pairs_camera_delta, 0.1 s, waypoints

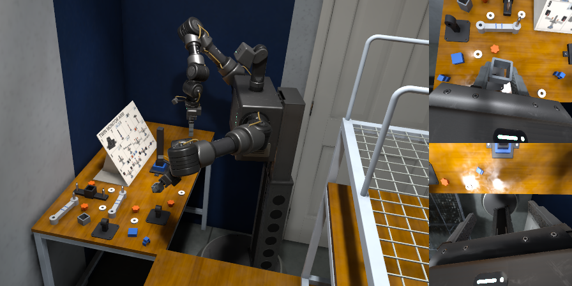R -115 -73 1959, -7 86 50, -5 -51 86, 110. L -248 192 1748, -65 57 51, 34 -38 86, 39. Base. Camera 2013, 7 -86 -50

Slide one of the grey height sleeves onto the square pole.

R: position x=+0 y=-1 z=+1 rotation rx=-0.1 ry=+0.0 rz=+0.0 | L: position x=-1 y=-38 z=+21 rotation rx=-1.5 ry=+8.4 rz=+1.2 grip=-39 | base forward=+0 left=+0 turn_left=+0.0
